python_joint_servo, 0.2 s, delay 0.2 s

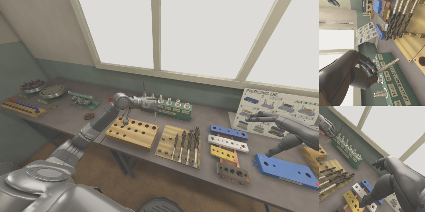R joints 90 85 -78 136 -100 42 -150, 386 -208 314, 24 29 -93, 81 46 36, 96, tips 15 -12 123, 21 106 124, 4 106 125, -13 107 122, -28 104 102. L joints 22 44 -12 112 72 -57 -76, 511 226 189, 75 -4 -66, -5 99 -12, 6, tips 16 -36 124, 24 -56 126, 6 -57 125, -10 -43 55, -22 -42 51. Torso joints 373. Base. Head 21 41. Camera 70 30 625, 70 28 -65, 36 -93 0
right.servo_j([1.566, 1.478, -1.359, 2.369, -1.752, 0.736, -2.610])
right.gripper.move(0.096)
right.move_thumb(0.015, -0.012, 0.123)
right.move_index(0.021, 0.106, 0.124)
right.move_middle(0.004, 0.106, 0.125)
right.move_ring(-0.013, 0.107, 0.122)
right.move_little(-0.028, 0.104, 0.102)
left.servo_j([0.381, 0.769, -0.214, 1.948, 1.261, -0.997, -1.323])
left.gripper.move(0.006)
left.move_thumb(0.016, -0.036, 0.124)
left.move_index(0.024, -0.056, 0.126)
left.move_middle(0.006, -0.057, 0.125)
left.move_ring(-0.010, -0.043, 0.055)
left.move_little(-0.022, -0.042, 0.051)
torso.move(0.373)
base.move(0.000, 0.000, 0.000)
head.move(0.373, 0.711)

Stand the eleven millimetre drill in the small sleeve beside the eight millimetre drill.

left.servo_j([0.353, 0.766, -0.135, 1.887, 1.250, -0.800, -1.604])
left.gripper.move(0.000)
left.move_thumb(0.017, -0.048, 0.120)
left.move_index(0.023, -0.050, 0.123)
left.move_middle(0.006, -0.051, 0.122)
left.move_ring(-0.010, -0.044, 0.055)
head.move(0.375, 0.711)
